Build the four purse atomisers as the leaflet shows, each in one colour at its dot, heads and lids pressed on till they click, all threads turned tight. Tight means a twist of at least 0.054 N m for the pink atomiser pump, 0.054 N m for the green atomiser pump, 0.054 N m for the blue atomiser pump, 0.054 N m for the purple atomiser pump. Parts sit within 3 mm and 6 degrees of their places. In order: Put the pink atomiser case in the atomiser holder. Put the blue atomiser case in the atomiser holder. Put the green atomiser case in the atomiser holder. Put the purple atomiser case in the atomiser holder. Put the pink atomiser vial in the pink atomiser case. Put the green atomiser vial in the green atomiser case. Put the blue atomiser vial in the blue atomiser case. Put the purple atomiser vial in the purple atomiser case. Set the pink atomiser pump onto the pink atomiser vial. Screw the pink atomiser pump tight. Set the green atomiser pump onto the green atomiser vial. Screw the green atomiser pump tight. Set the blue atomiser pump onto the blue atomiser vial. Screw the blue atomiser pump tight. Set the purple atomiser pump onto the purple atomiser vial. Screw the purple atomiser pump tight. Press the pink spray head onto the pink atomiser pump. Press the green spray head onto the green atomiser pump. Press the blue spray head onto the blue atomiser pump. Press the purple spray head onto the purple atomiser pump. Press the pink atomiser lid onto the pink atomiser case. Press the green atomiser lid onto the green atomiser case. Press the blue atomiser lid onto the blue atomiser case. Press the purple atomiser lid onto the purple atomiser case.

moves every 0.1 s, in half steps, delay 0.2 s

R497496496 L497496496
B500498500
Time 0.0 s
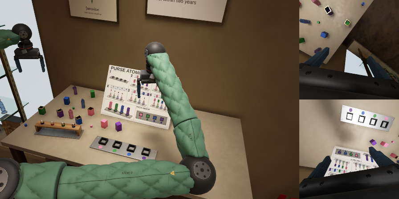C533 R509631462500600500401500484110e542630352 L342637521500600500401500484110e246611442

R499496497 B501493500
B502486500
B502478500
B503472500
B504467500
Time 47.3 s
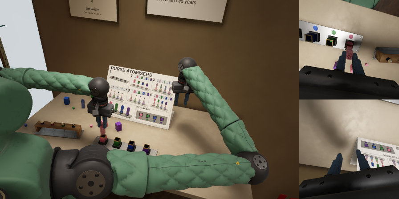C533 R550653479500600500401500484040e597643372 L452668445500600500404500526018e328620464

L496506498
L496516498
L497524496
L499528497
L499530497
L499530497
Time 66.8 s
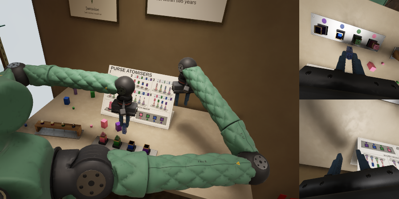C533 R550653479500600500401500484040e597643372 L482665442500600500403500523018e358614464

L524510469
L514508480500502500500
L504504491
L500502496
hold
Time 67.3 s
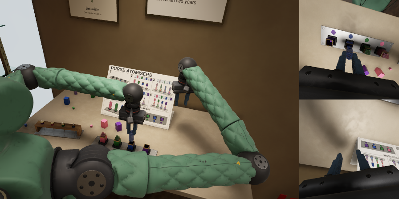C533 R550653479500600500401500484040e597643372 L488667435500600500404500526018e366615463

hold
hold
L496506498
L496514500
L496522500
L496528498
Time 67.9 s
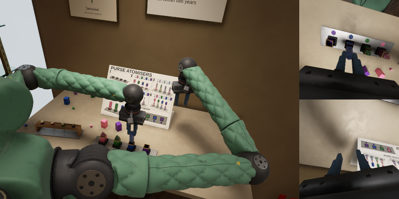C533 R550653479500600500401500484040e597643372 L488670435500600500404500526018e365616463

L499530497
L499530497
L499526497
L499522497
L499516497
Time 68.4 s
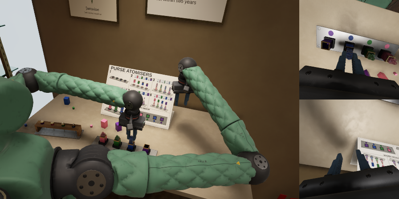C533 R550653479500600500401500484040e597643372 L488678435499600500404500526018e365621464

L499508497
L496502498
hold
hold
hold
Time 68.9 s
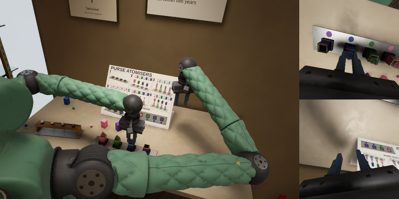C533 R550653479500600500401500484040e597643372 L488681435500600500404500526018e365622464

L499498497500500500519
L499496497
hold
L499492497
L499476497
L496456498
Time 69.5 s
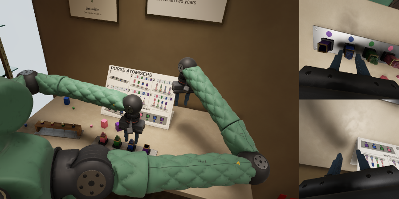C533 R550653479500600500401500484040e597643372 L488680435500600500404500526037e365622464

L491430505
L483418516500496500500
L461436543500490500500
L440466568500486500500
L428484583500486500500
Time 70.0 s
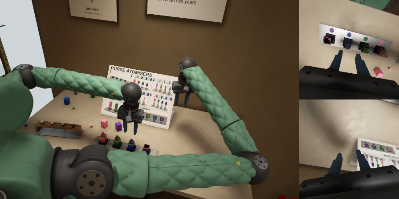C533 R550653479500600500401500484040e596643372 L484665440500600500403500523037e360614464

L428494583500486500500
L429496581500484500500
L431498577500484500500
L430498579502484501500
L429496581502484501500
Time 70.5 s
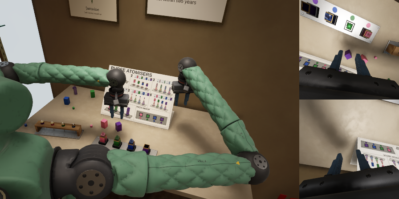C533 R550653479500600500401500484040e597643372 L465663463500600499400500509037e338614465

L430496579500484500500
L428498583500484500500
L432498580500484500500
L430496579502484501500
L430496579502486501500
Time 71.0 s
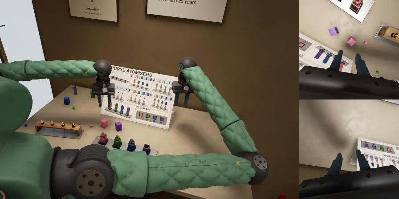C533 R550653479500600500401500484040e597643372 L445663486500600499400500493037e321615463

L430496579500486500500
L430498579500484500500
L429498581502484501500
L429496581502484501500
L430496579502484501500
